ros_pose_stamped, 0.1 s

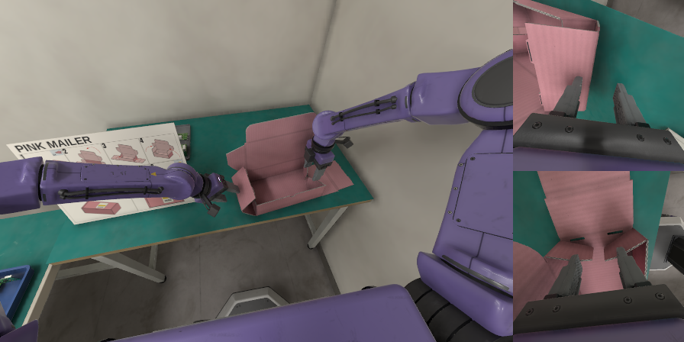R 514 -284 881, 0 -1 -100, -99 -16 0, 56. L 469 28 871, 24 -54 -81, -13 81 -57, 50. Base. Head -9 52. Camera 121 -9 1423, 61 -10 -78, -16 -99 0
right_pose: {position: {x: 0.5137, y: -0.2842, z: 0.8810}, orientation: {x: 0.762, y: -0.648, z: 0.003, w: 0.001}}
right_gripper: {position: 0.0556}
left_pose: {position: {x: 0.4688, y: 0.0283, z: 0.8713}, orientation: {x: -0.098, y: 0.946, z: -0.294, w: 0.095}}
left_gripper: {position: 0.0502}
base: {forward: 0.0000, left: 0.0000, turn_left: 0.000}
head: {pan: -0.160, tilt: 0.902}

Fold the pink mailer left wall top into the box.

right_pose: {position: {x: 0.5149, y: -0.2858, z: 0.8725}, orientation: {x: 0.761, y: -0.648, z: -0.002, w: 0.001}}
right_gripper: {position: 0.0559}
left_pose: {position: {x: 0.4756, y: -0.0029, z: 0.8779}, orientation: {x: -0.119, y: 0.938, z: -0.285, w: 0.155}}
left_gripper: {position: 0.0503}
base: {forward: 0.0000, left: 0.0000, turn_left: -0.001}
